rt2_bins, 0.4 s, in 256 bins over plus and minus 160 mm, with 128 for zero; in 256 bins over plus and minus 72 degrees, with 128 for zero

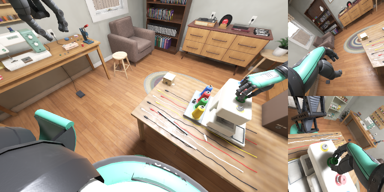R 548 -336 266, 1 0 -100, -34 94 0, 25, tips 15 25 124, 24 65 125, 6 66 125, -10 40 66, -21 39 59. L 318 398 548, 14 0 -99, -99 0 -14, 40, tips 15 -19 125, 24 -74 126, 6 -74 125, -10 -40 66, -21 -40 59. Base. Head 20 48. Camera 94 27 643, 59 23 -77, 34 -94 -2

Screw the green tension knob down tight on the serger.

0 128 128 128 128 128 118 197 128 131 128 127 127 128 128 128 128 128 128 128 128 128 128 128 128 128 128 128 128 149 128 128 128 128 128 128 128 128 128 128 128 128 128 128 128 128 128 128 128 128
